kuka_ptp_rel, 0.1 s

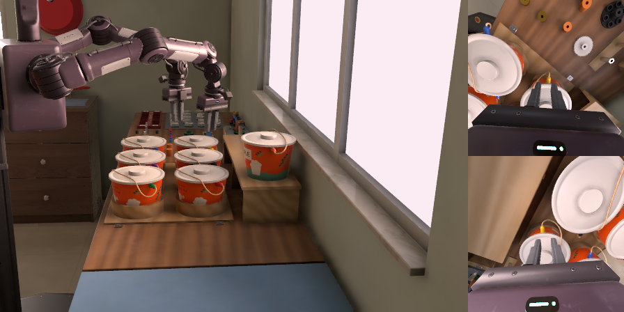R joints 110 9 -127 50 -71 43 30, 641 -131 200, -2 12 -99, -98 -21 0, 20. L joints 114 6 -125 64 -71 35 68, 600 74 200, 0 -1 -100, 98 20 0, 20. Torso joints 703. Base. Camera -245 -1814 644, 49 83 -28, 86 -50 2

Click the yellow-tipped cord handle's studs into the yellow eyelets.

R: PTP_REL {A1 2.35, A2 0.88, A3 1.28, A4 2.46, A5 -1.82, A6 0.06, A7 0.59}
L: PTP_REL {A1 2.33, A2 1.66, A3 1.17, A4 2.73, A5 -1.69, A6 0.40, A7 0.24}
